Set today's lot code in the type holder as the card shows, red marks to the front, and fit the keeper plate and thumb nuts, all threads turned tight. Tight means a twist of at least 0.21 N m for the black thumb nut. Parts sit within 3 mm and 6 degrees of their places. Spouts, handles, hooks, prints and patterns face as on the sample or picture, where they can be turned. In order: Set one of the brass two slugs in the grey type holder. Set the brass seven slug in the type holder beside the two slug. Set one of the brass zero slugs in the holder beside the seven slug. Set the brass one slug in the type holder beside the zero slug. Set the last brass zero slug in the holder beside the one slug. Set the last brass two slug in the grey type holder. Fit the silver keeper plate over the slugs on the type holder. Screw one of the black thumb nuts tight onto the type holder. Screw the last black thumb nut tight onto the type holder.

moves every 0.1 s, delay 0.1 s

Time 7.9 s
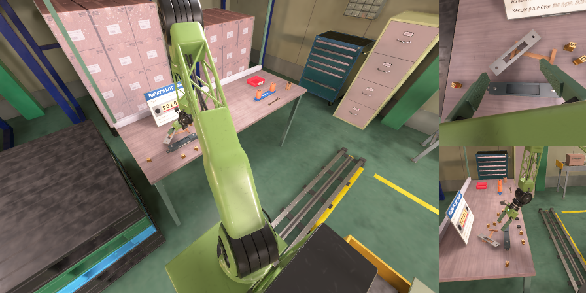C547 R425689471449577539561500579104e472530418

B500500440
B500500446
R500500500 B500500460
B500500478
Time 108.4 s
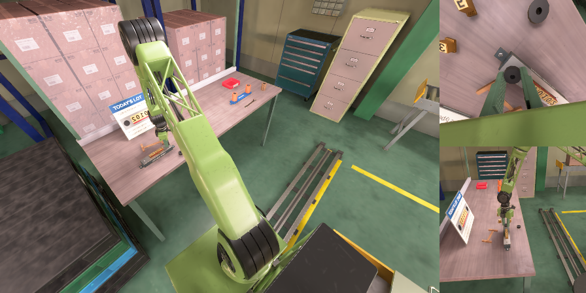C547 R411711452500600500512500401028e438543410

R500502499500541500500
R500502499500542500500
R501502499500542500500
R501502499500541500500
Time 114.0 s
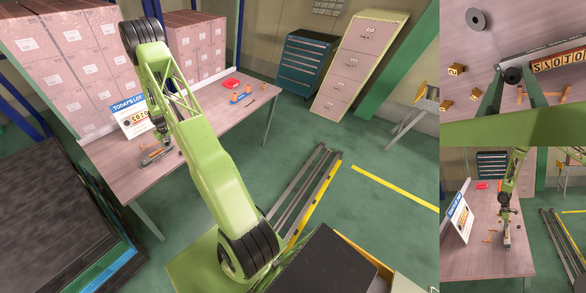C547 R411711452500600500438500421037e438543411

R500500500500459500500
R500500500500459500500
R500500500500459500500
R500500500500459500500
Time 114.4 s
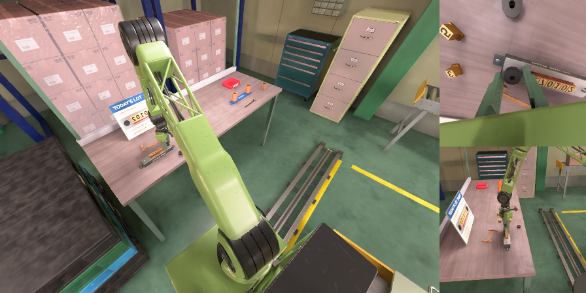C547 R411711452500600500495500400037e438543411

R500500500500460500500
R500499500500460500500
R500499500500459500500
R500500500500459500500
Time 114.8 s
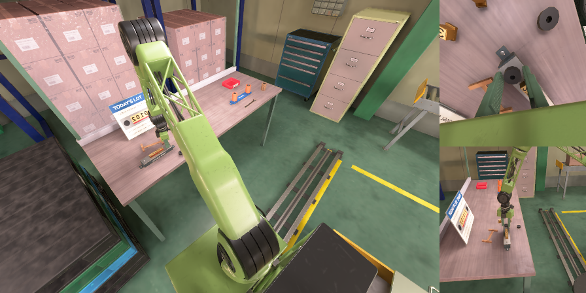C547 R411711452500600500546500411037e438543411

R499500500500459500500
R499500500500459500500
R500500500500460500500
R501500500500460500500
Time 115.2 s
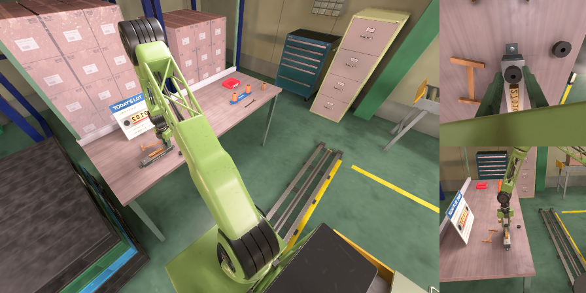C547 R411711452500600500592500460037e438543410

R500500500500459501500
R500500500500459501500
R500500500500460500500
R500500500500463500483
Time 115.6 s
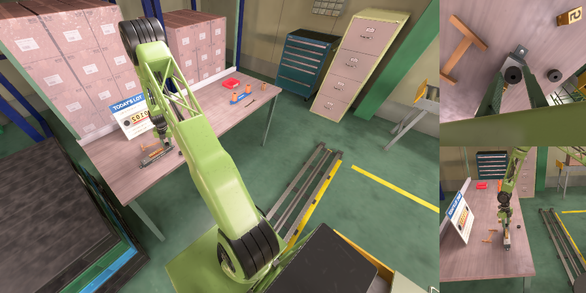C547 R411711452500600500598500519037e438543411

R500500500500478500500
R500500500500493500500
hold
R499499500500504500500
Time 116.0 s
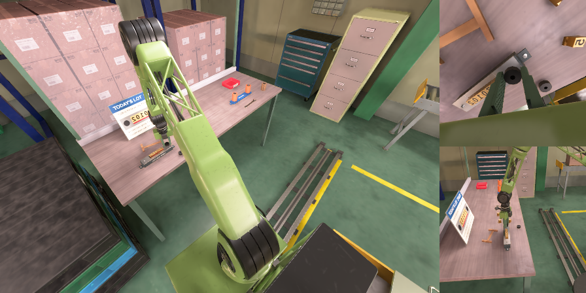C547 R411711452500600500592500538030e438543411

R499499500500519500500
R499499500500533500500
R499500500500540500500
R499500500500542500500
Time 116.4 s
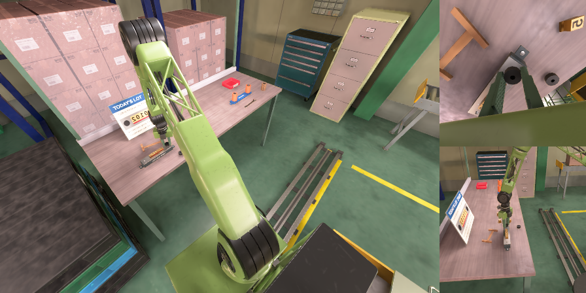C547 R411711452500600500600500507030e438543411

R499500500500542500500
R499500500500542500500
R499500500500542500500
R499500500500542500500
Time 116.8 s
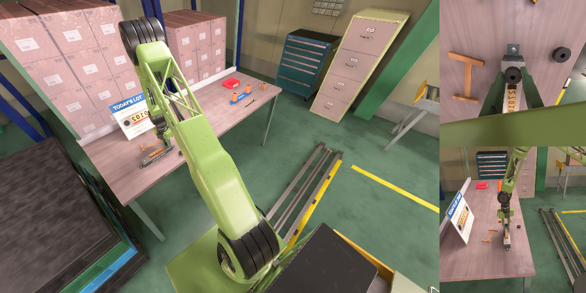C547 R411711452500600500582500442030e438543411

R499500499500542500500
R499500499500542500500
R499500499500542500500
R500500499500542500500
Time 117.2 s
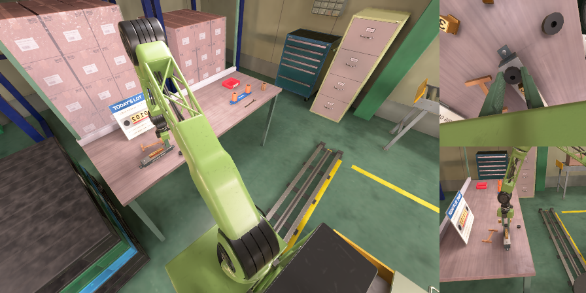C547 R411711452500600500534500406030e438543411

R500500499500542500500
R500500499500542500500
R499500499500542500500
R499500499500542500500
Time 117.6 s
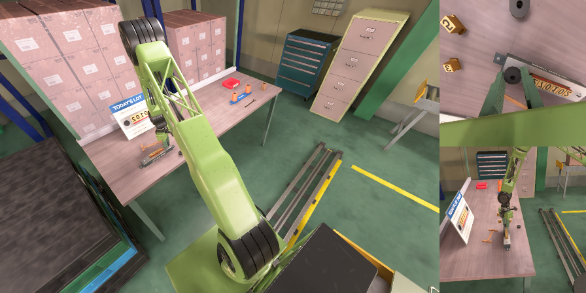C547 R411711452500600500474500403030e438543410

R500500499500542500500
R500500499499542500500
R500501499499542500500
R499501499500541500500
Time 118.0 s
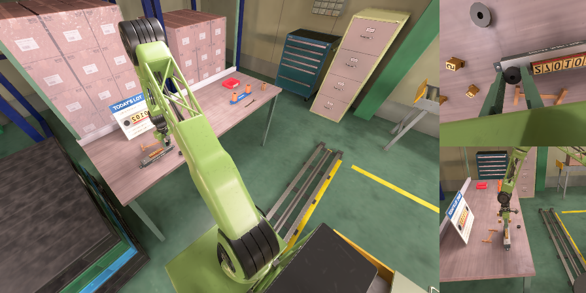C547 R411711452500600500429500430030e438543411

R499501499500541500500
R499501499499542500500
R499501499500542500500
R499501499500541500500
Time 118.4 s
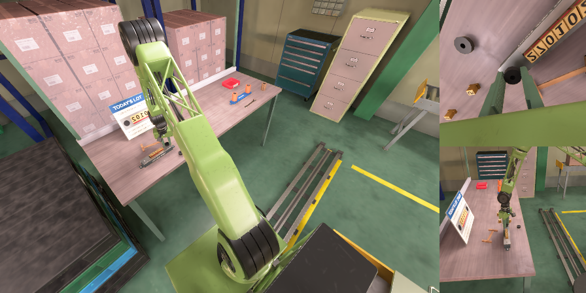C547 R411711452500600500401500483030e438543411

R499501499500541500500
R499501499500542500500
R499501499500542500500
R499501499500542500500
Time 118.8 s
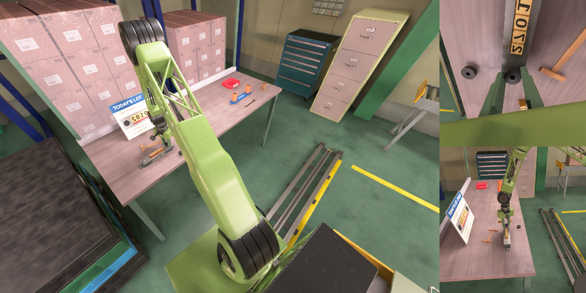C547 R411711452500600500409500542030e438543411

R499501499500542500500
R499501499500541501500
R499501499500541501500
R499501499500542500500
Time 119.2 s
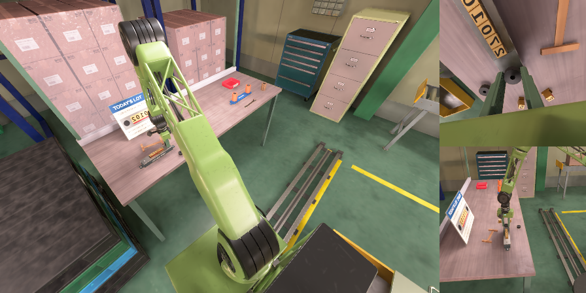C547 R411711452500600500449500586030e438543411

R499501499500542500500
R499501499500541500500
R499501499500541500500
R499501499500542500500
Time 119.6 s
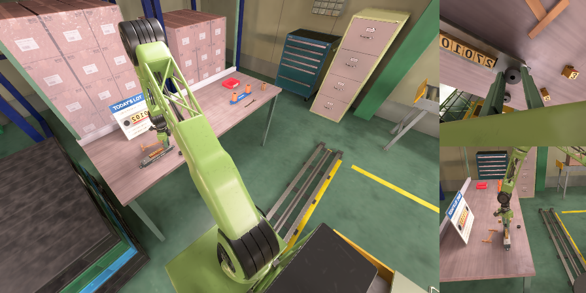C547 R411711452500600500515500599030e438544411

R499502499500542500500
R499502499500542500500
R499502499500538500500
R499502499500523500500
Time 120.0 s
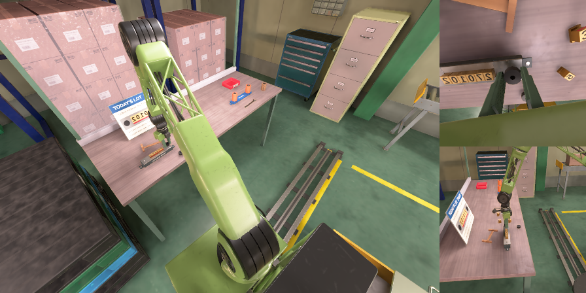C547 R411711452500600500563500578030e438544411

hold
R499502499500502500500
hold
hold
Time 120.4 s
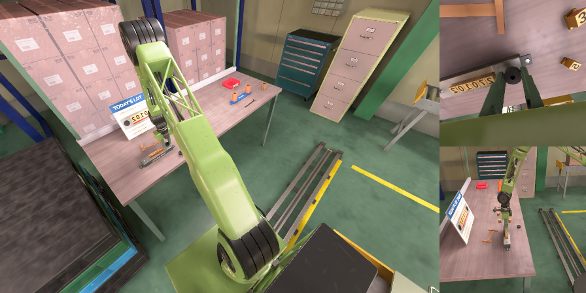C547 R411711452500600500573500569030e438544411

R499502500500500500510
R499502500500500500507
hold
hold
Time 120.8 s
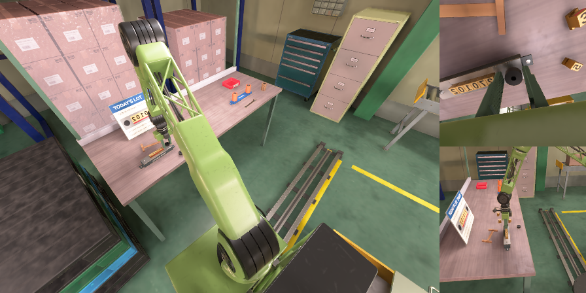C547 R411712452500600500573500569037e438544411

R500499500500496500500
R500500500500482500500
R500500500500468500500
R500500500500461500500
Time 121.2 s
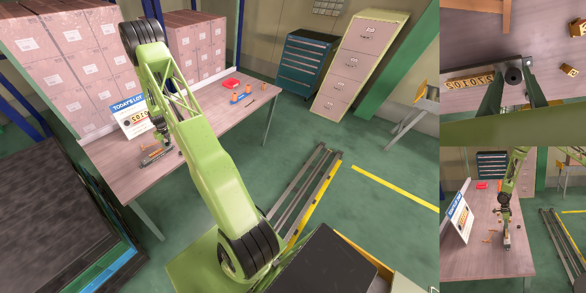C547 R411712452500600500559500581037e438544411

R500500500500459500500
R500500500500459500500
R500500500500459500500
R500500500500459500500
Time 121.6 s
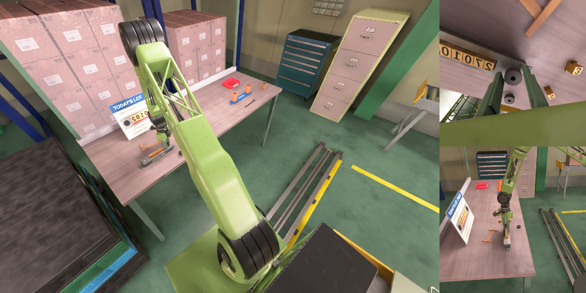C547 R411712452500600500503500600037e438544411

R500499500500459500500
R500499500500460500500
R500500500500460500500
R500500500500459500500
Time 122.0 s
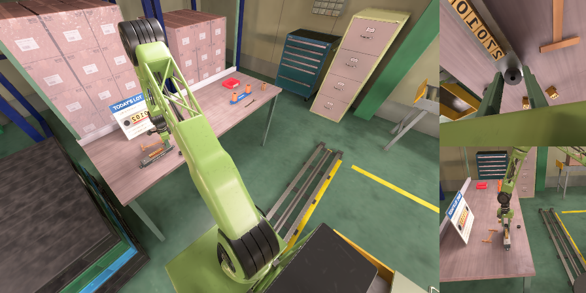C547 R411711452500600500445500584037e438544411

R500500500500459500500
R500500500500459500500
R500500500499459500500
R500500500499460500500
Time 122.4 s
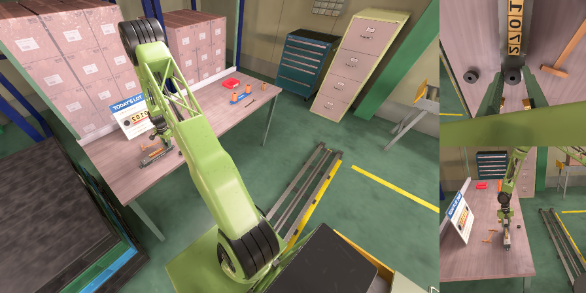C547 R411712452500600500407500537037e438544411

R500500500500460500500
R500500500500459500500
R500500500500459500500
R500500500500459500500
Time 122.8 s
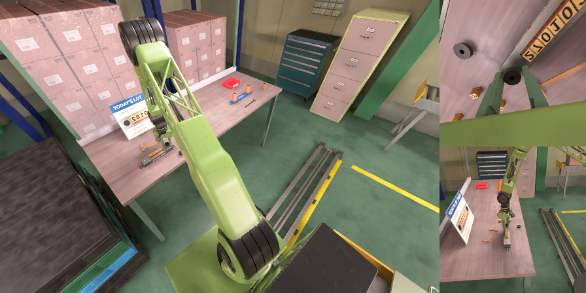C547 R411711452500600500403500478037e438544411

R500500500500459500500
R500500500500460500500
R500500500500460500500
R500500500500459500500
